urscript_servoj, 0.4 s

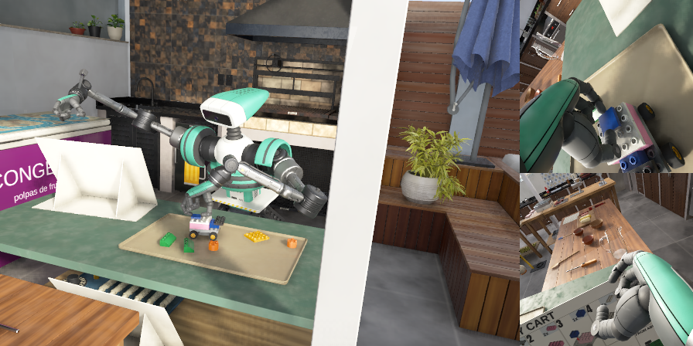R joints -16 108 55 68 136 -67 28, 580 -421 338, 20 80 -57, 97 -25 -1, 22, tips 16 21 106, 17 73 107, 6 44 74, -10 40 66, -22 39 59. L joints 72 56 -41 116 79 -77 -15, 530 165 65, 18 9 -98, -49 87 -1, 16, tips 18 -25 107, 17 -67 109, 7 -46 63, -10 -43 55, -22 -42 50. Torso joints 152. Base. Camera 1514 989 568, -83 -49 -25, -52 85 7
servoj([-0.2804, 1.8855, 0.9563, 1.1914, 2.3742, -1.1686, 0.4968]) # right
rq_move(196) # right
set_thumb([0.016, 0.021, 0.106]) # right
set_index([0.017, 0.073, 0.107]) # right
set_middle([0.006, 0.044, 0.074]) # right
set_ring([-0.010, 0.040, 0.066]) # right
set_little([-0.022, 0.039, 0.059]) # right
servoj([1.2489, 0.9845, -0.7178, 2.0186, 1.3870, -1.3420, -0.2627]) # left
rq_move(212) # left
set_thumb([0.018, -0.025, 0.107]) # left
set_index([0.017, -0.067, 0.109]) # left
set_middle([0.007, -0.046, 0.063]) # left
set_ring([-0.010, -0.043, 0.055]) # left
set_little([-0.022, -0.042, 0.050]) # left
set_torso([0.152])
set_base([0.000, 0.000, 0.0000])

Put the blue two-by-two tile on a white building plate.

rq_move(194) # right
set_little([-0.021, 0.039, 0.059]) # right
servoj([1.2409, 0.9888, -0.7188, 2.0223, 1.3852, -1.3359, -0.2640]) # left
rq_move(253) # left
set_thumb([0.018, -0.043, 0.099]) # left
set_index([0.021, -0.048, 0.099]) # left
set_ring([-0.010, -0.043, 0.056]) # left
set_little([-0.022, -0.042, 0.051]) # left
set_base([0.000, 0.000, -0.0004])
